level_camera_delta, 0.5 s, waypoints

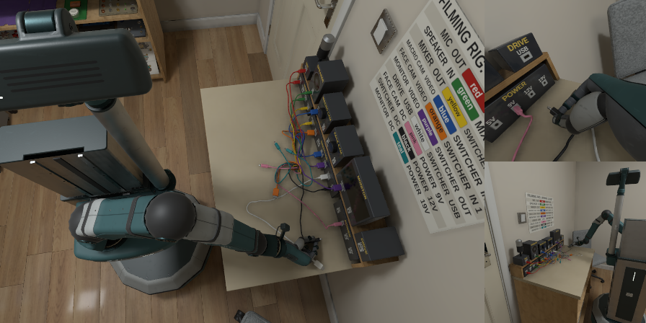R 278 974 106, 69 51 52, 54 12 -83, 0, tips 18 37 124, 16 56 125, 7 45 63. Base. Camera 996, 3 92 38, 100 -4 0

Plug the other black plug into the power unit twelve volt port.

R528487503542530542500t498524490i505474487m500500500 B500500500
